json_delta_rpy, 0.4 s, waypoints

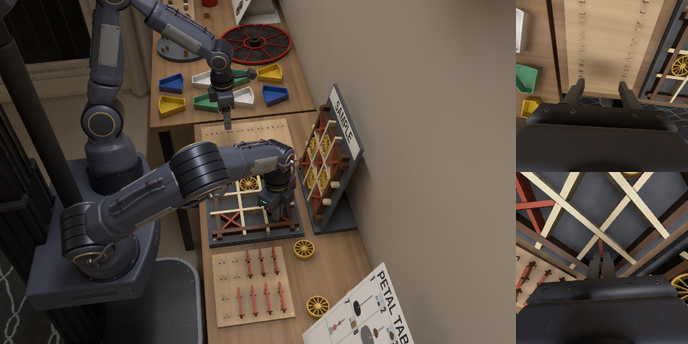R 506 -58 25, 0 0 -100, 71 71 0, 5. L 401 274 112, 0 0 -100, 4 -100 0, 64. Base. Camera 372 -904 1073, 7 69 -72, 99 -13 -3

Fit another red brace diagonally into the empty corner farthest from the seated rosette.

{"right": {"position": {"x": -0.3, "y": -0.1, "z": -1.8}, "rotation": {"roll": 0.2, "pitch": 0.3, "yaw": -0.2}, "grip": 0.19}, "left": {"position": {"x": 0.2, "y": 0.1, "z": -0.2}, "rotation": {"roll": -0.3, "pitch": 0.6, "yaw": 0.0}}, "base": {"forward": 0.0, "left": 0.2, "turn_left": 0.0}}
